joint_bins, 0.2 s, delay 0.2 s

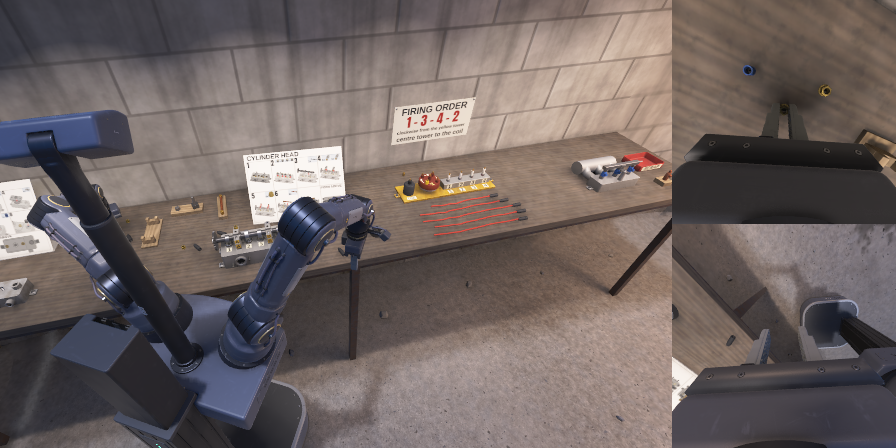R joints 29 11 9 105 -24 59 -100, 381 -386 186, 0 0 -100, -100 -1 0, 40. L joints 69 54 34 55 -48 54 16, 424 707 18, 13 16 -98, 75 -66 0, 12. Torso joints 576. Base. Camera -348 -550 1037, 70 22 -68, 28 -96 -2

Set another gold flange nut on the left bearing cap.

128 128 128 128 128 128 128 92 128 123 129 129 131 132 127 0 128 128 128 128
